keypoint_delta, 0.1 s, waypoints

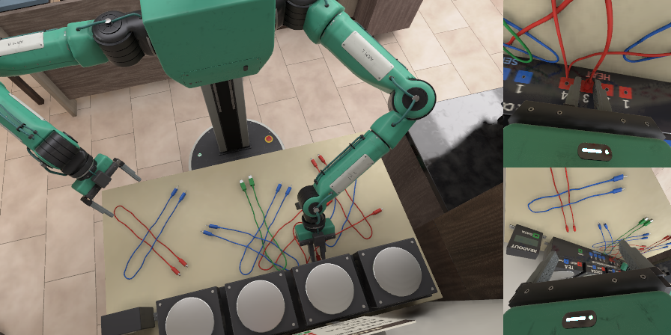R -398 840 291, 43 87 -25, 51 0 86, 110. L 164 1048 151, 14 76 -63, 98 0 22, 22. Base. Camera 1098, -4 91 40, 100 4 0

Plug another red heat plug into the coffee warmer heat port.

R500500500500500501501500500 L501500500499500500499500500 B500500500
